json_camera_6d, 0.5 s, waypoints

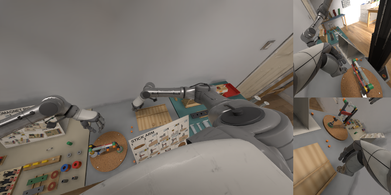R -70 96 840, -6 47 88, -81 50 -32, 20, tips 16 32 134, 25 68 135, 7 68 135, -11 44 71. L -278 183 547, 8 82 57, -97 20 -15, 11, tips 16 -37 134, 25 -64 136, 7 -64 135, -11 -65 131. Base. Head -24 52. Camera 856, 0 -61 -79
{"right": {"position": [-0.070, 0.096, 0.840], "rotation": [0.588, 0.729, -0.350, -0.807, 0.498, -0.318], "gripper": 0.020, "thumb": [0.016, 0.032, 0.134], "index": [0.025, 0.068, 0.135], "middle": [0.007, 0.068, 0.135], "ring": [-0.011, 0.044, 0.071]}, "left": {"position": [-0.278, 0.183, 0.547], "rotation": [0.237, 0.539, -0.808, -0.968, 0.200, -0.150], "gripper": 0.011, "thumb": [0.016, -0.037, 0.134], "index": [0.025, -0.064, 0.136], "middle": [0.007, -0.064, 0.135], "ring": [-0.011, -0.065, 0.131]}, "base": [0.000, 0.000, 0.000], "head": [-0.420, 0.908]}

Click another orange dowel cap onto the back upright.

{"right": {"position": [-0.073, 0.098, 0.849], "rotation": [0.557, 0.657, -0.508, -0.831, 0.439, -0.342], "gripper": 0.019, "thumb": [0.016, 0.032, 0.134], "index": [0.025, 0.068, 0.135], "middle": [0.007, 0.068, 0.135], "ring": [-0.011, 0.043, 0.071]}, "left": {"position": [-0.279, 0.184, 0.547], "rotation": [0.240, 0.552, -0.799, -0.968, 0.198, -0.154], "gripper": 0.011, "thumb": [0.017, -0.037, 0.134], "index": [0.025, -0.064, 0.136], "middle": [0.007, -0.064, 0.135], "ring": [-0.011, -0.065, 0.131]}, "base": [0.000, 0.000, 0.001], "head": [-0.421, 0.908]}
